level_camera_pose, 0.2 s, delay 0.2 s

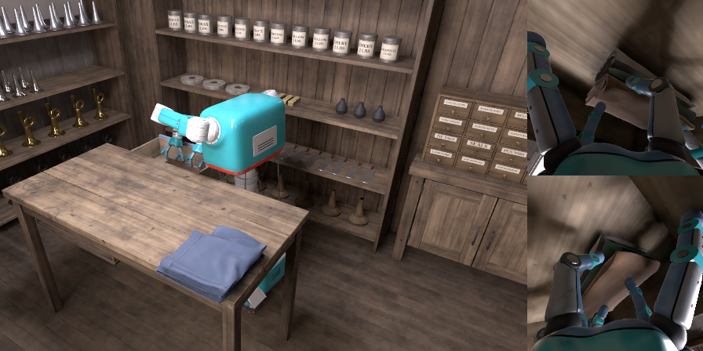R -349 1065 1924, -22 90 -38, -58 -44 -69, 45, tips 0 -29 123, 93 0 111, 0 30 123, -93 0 111. L -499 1061 1996, -23 89 -39, 58 44 68, 45, tips 0 29 123, 96 0 108, 0 -30 123, -96 0 108. Base. Camera 1774, 2 50 86, 100 -3 0
R413766731478590462442456431045t500500500i500500500m500500500r500500500 L375765749477589461558544568045t500500500i500500500m500500500r500500500 B500500500

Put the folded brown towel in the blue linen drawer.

R413755732481592467440462430045t500499500i507500493r497500497 L374755751480592467560538571045t500501500
